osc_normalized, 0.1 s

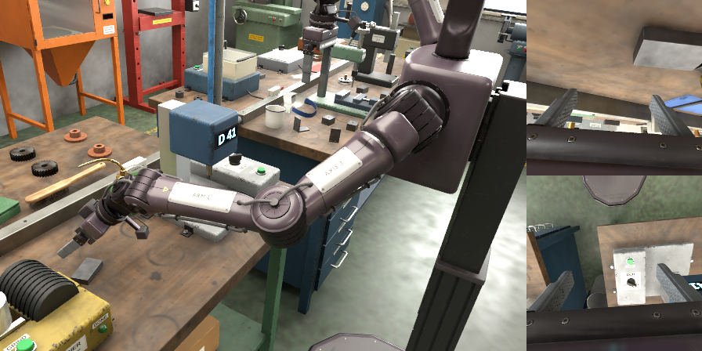R 375 -28 398, 0 0 -100, 0 100 0, 110. L 691 529 53, 65 27 -71, -38 92 0, 96. Camera -51 1028 704, 41 -77 -49, -86 -50 8

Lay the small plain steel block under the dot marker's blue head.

[0.000, 0.000, 0.000, 0.000, 0.000, 0.000, -1.00, -0.031, 0.011, -0.001, 0.000, 0.000, 0.000, -0.67]
